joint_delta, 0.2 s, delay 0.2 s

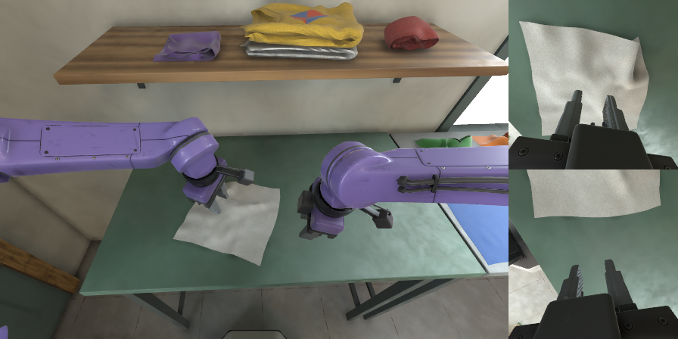R joints 139 49 56 137 -49 -76 19, 362 -116 80, 15 12 -98, 97 -19 12, 33. L joints 124 39 65 120 83 81 -62, 431 87 69, 14 -9 -99, 91 -38 16, 31. Torso joints 604. Base. Head 0 48. Camera 129 0 519, 67 0 -74, 0 -100 0

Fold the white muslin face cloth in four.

R471267556444519601700500 L538686439599503544479503 B500500500
